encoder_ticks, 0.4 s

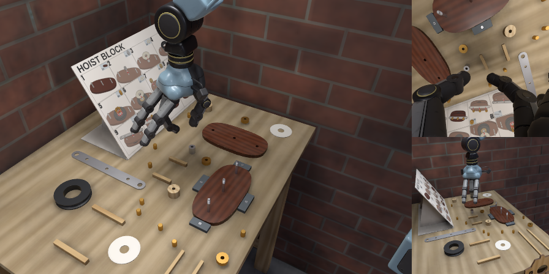R joints -12 40 5 98 -4 43 -60, 728 187 149, 0 0 -100, 20 98 0, 30, tips 0 -31 175, 30 122 159, 0 22 177, -30 122 159. Torso joints 621. Camera 160 645 688, 56 -54 -63, -68 -73 2
1910,2501,2102,3162,1997,2534,1370,30,0,-31,175,30,122,159,0,22,177,-30,122,159,621

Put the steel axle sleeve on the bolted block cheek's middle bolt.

1931,2536,2095,3158,1996,2499,1364,34,0,-30,176,30,124,157,0,28,178,-30,124,157,621
